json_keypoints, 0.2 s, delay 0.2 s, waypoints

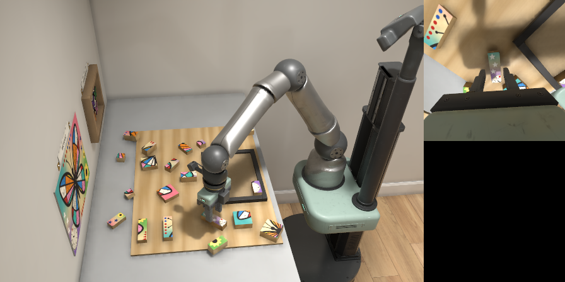R 496 272 57, 1 0 -100, -67 -75 0, 40. Base. Camera 597 1153 1066, -8 -77 -63, -100 10 1
{"arm": {"points": [495.4, 272.5, 176.6, 516.0, 294.7, 56.7, 476.0, 249.8, 56.6]}, "base": [0.0, 0.0, 0.000]}

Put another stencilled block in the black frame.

{"arm": {"points": [494.8, 271.6, 152.8, 515.2, 293.8, 32.8, 475.2, 248.8, 32.8]}, "base": [-0.1, 0.1, 0.000]}
